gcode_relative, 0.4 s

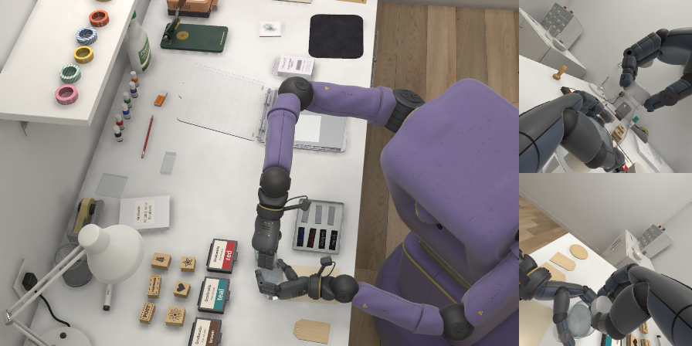R 681 -136 172, 1 0 -100, 82 57 1, 22, tips 17 19 105, 26 57 106, 7 57 106. L 684 -154 92, 14 -99 -8, -99 -14 -1, 42, tips 16 -7 107, 26 -64 106, 7 -64 106. Camera 1205 649 1729, -33 -51 -79, -80 59 -5

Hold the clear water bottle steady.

T1 G91 G1 X-0.2 Y-0.2 Z-0.4 A0.5 B0.4 C-33.4 S7.7
T2 G91 G1 X0.0 Y0.0 Z0.0 A0.0 B0.0 C0.0 S26.6
